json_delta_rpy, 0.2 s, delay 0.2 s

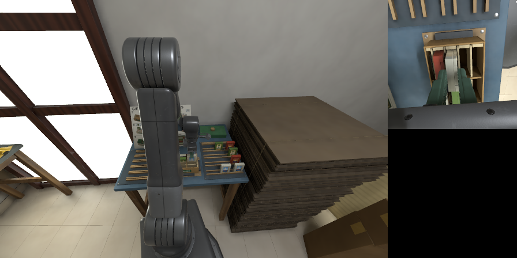R 378 -186 935, 0 1 -100, -96 27 0, 15. Base. Camera -89 -30 1530, 73 -26 -63, -34 -94 0

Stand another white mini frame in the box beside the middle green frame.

{"arm": {"position": {"x": -0.7, "y": 0.2, "z": -1.5}, "grip": 0.08}}
